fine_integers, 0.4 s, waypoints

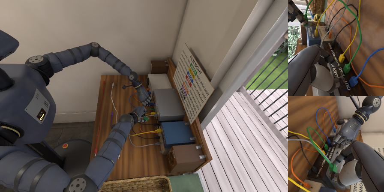R 621 21 154, 65 4 -76, -2 100 4, 7, tips 13 31 124, 15 60 126, 7 45 63, -10 43 56, -22 42 51. L 677 196 86, 65 2 -76, 3 100 4, 16, tips 16 -25 124, 15 -70 125, 7 -43 68, -10 -40 60, -22 -41 54. Base. Camera 501 -439 870, 14 66 -74, 99 -12 9
62094,2118,15402,-96,24365,547,700,1263,3065,12405,1548,6028,12567,691,4502,6262,-989,4279,5584,-2193,4213,5059,67714,19574,8646,516,24396,405,1600,1632,-2544,12411,1515,-7034,12485,673,-4254,6785,-966,-4004,6029,-2216,-4069,5399,0,0,0

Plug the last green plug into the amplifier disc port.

61433,9583,14005,-107,24380,542,0,1447,4285,12092,1794,4761,12169,687,4504,6252,-1005,4292,5653,-2156,4221,5053,57886,28562,12548,-21,24516,383,1548,1560,-2487,12414,1510,-6877,12503,652,-4396,7430,-965,-4011,6470,-2151,-3971,5927,-13,0,-2
